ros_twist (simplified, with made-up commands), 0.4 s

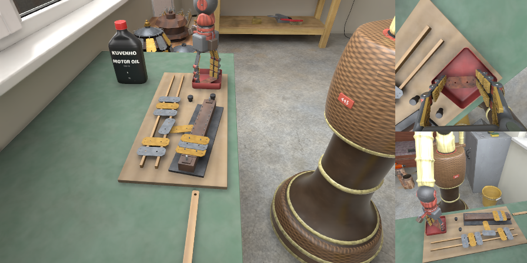R 570 -345 36, -1 1 -100, -89 -45 0, 79. Camera 824 507 504, -18 -74 -65, -97 26 -2

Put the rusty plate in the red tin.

twist: {linear: {x: -0.002, y: 0.001, z: -0.004}, angular: {x: 0.00, y: 0.00, z: 0.00}}
gripper: {position: 0.094}
